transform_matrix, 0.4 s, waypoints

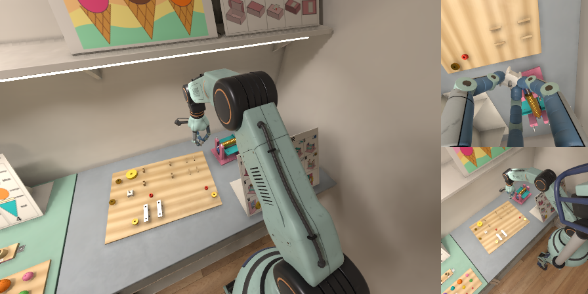R 617 29 188, 1 -1 -100, 68 -74 1, 17, tips 0 -25 147, 8 9 147, -8 9 147. Base. Camera 41 178 754, 63 -28 -72, -40 -91 0
matrix: 0.736 0.677 0.007 0.617 0.677 -0.736 -0.008 0.029 -0.001 0.011 -1.000 0.188; gripper: 0.017; thumb: 0.000 -0.025 0.147; index: 0.008 0.009 0.147; middle: -0.008 0.009 0.147
base: 0.000 0.000 0.000

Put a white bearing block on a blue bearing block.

matrix: 0.978 0.211 0.001 0.627 0.211 -0.977 -0.018 -0.065 -0.003 0.017 -1.000 0.188; gripper: 0.001; thumb: 0.000 -0.012 0.142; index: 0.007 0.002 0.145; middle: -0.007 0.001 0.145
